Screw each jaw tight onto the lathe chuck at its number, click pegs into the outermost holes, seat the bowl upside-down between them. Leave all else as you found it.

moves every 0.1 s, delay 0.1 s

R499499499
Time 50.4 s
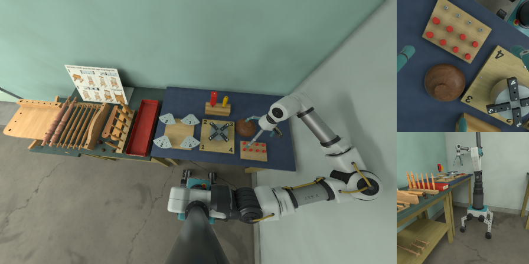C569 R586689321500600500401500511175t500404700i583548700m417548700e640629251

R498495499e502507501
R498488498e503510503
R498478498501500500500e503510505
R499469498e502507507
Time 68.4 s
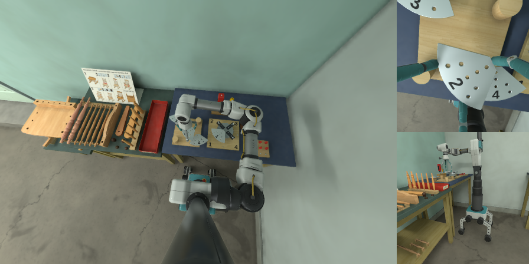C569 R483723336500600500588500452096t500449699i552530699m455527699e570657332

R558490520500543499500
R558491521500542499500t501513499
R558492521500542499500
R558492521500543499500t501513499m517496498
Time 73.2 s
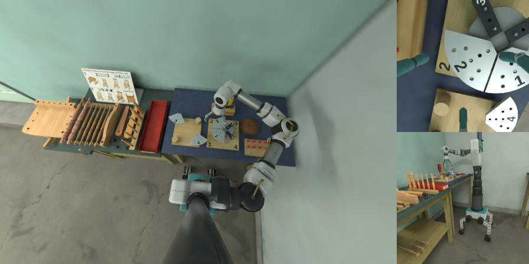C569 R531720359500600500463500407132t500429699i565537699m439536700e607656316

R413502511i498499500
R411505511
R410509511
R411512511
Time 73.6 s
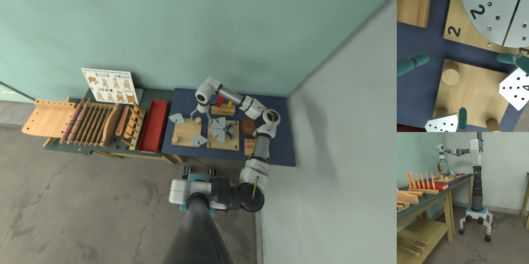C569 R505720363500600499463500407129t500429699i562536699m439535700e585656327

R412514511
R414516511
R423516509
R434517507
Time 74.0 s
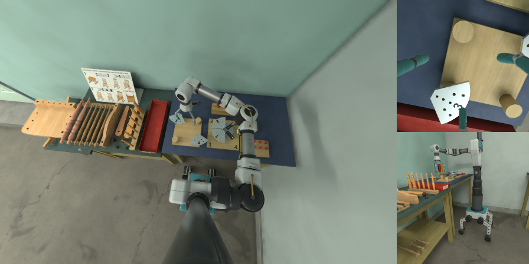C569 R478724367501600499463499407129t500429699i562536699m439535700e560657333

R452515505
R469512503
R484507502
hold
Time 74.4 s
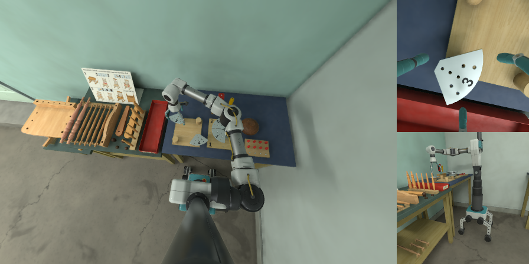C569 R461730369501600499463500407129t500429699i562536699m439535700e543659333

R497501499
hold
hold
hold
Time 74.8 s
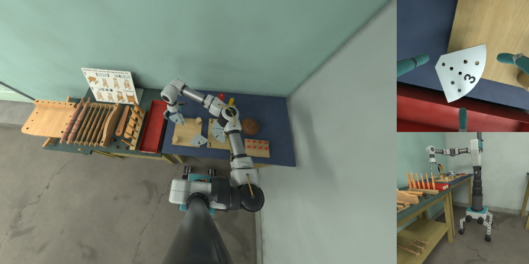C569 R460731369500600500463500407129t500429699i562536699m439535700e541660333

hold
hold
R500499499
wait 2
R499507500t500506500i495497500m504498499
R499515501m504498499
R499519501t500506500i495497500m504498500
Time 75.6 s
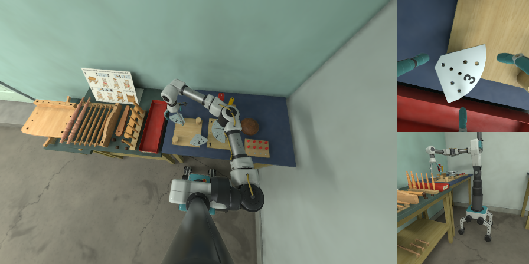C569 R460731369500600500463500407126t500430699i561535699m440535700e541660333

R499517501t500506500i495497500m505497500
R499510500t500506500i495497500m505497500
Rt500506500i495497500m505497500
Rt500506500i495497500m505497500
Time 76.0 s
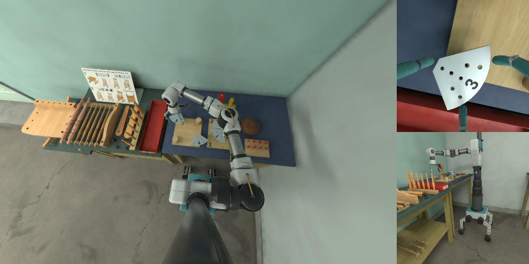C569 R459737370500600500463500407110t500439699i554531699m446531699e541663333

R499500499t500506500i495497500m505497500
Rt500506500i495497500m501500500
Rt500505500i494496500m506496500
Rt500511500i486491500m515490500
Rt500518499i478486499m523485499
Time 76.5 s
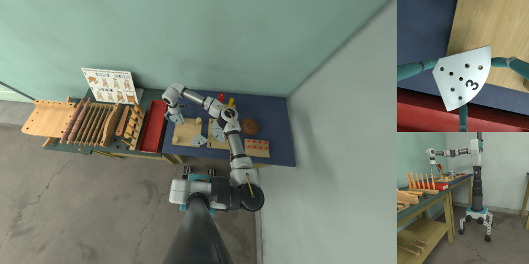C569 R459737370500600500463500407101t500444699i549529699m450530699e541663333

Rt500519498i478486498m522485498
Rt500520498i482486498m519485498
Rt500519499i484485498m517485498
Rm517484498
R500494499i484484498
R501488499500499500500
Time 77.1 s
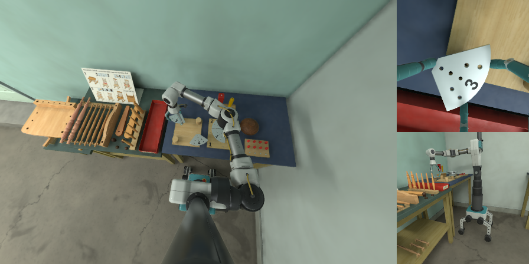C569 R459737370500600500463500407097t500444699i545529700m454529700e541663333

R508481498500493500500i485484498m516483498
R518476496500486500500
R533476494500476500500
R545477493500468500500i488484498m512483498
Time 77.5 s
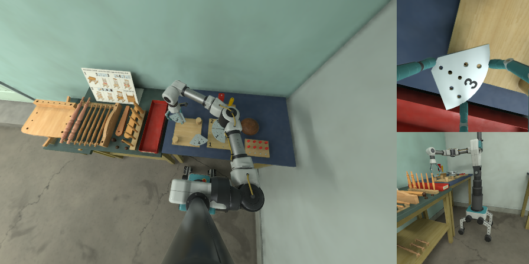C569 R462733370500600500468500405095t500443699i544528700m455528700e543661333

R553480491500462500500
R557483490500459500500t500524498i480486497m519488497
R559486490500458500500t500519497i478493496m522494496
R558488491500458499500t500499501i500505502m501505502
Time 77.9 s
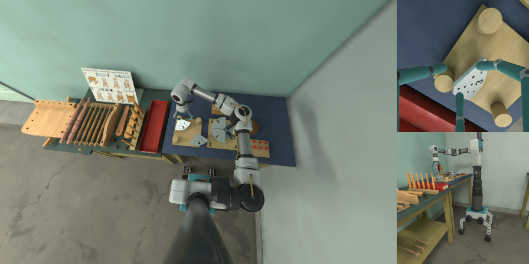C569 R477727368500600500505500400055t500464698i530513697m469512697e559658333

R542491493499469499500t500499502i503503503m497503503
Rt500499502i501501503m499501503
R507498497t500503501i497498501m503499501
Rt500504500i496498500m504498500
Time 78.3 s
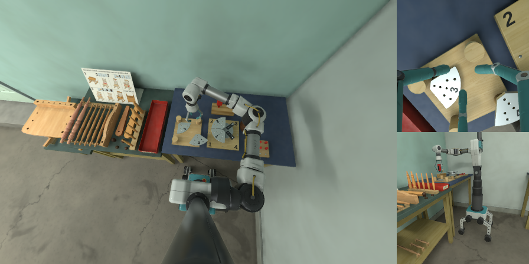C569 R491724366500600500541500409046t500469699i525514699m475514699e573656331

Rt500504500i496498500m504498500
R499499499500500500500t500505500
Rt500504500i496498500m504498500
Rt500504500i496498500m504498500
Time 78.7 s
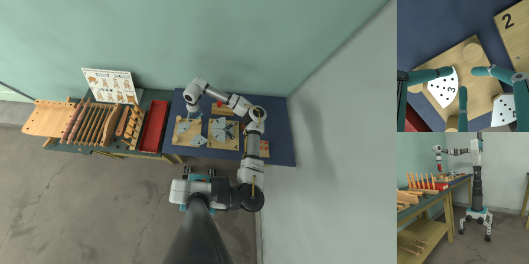C569 R492724365500600500542500409034t500475699i519511699m481511699e573656331

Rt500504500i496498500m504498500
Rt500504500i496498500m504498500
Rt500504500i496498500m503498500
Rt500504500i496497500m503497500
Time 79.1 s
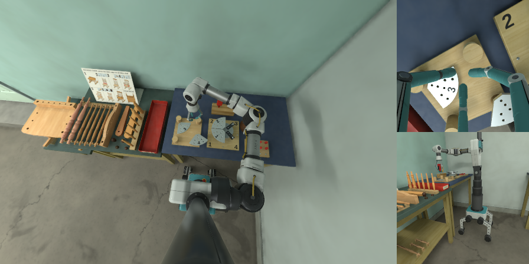C569 R492724365500600500542500409023t500480699i515509699m486509699e574656331

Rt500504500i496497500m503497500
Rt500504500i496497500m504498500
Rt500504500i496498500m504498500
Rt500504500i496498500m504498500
